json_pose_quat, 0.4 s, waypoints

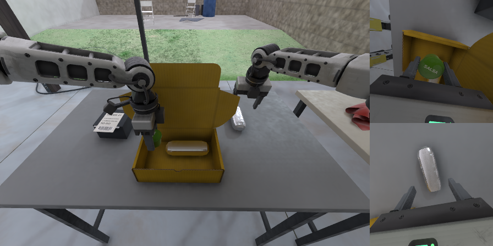R 624 -244 114, 20 -1 -98, -12 -99 -1, 82. L 430 100 121, 0 0 -100, 100 -1 0, 55. Base. Head 0 42. Camera 124 0 464, 74 0 -67, 0 -100 0
{"right": {"position": [0.624, -0.244, 0.114], "rotation": [0.000, -0.993, 0.060, -0.101], "gripper": 0.082}, "left": {"position": [0.430, 0.100, 0.121], "rotation": [0.000, -0.712, -0.702, 0.000], "gripper": 0.055}, "base": [0.000, 0.000, 0.000], "head": [-0.001, 0.734]}

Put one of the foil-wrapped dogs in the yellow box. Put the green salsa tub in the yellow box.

{"right": {"position": [0.635, -0.244, 0.109], "rotation": [-0.004, -0.993, 0.044, -0.106]}, "left": {"gripper": 0.052}}
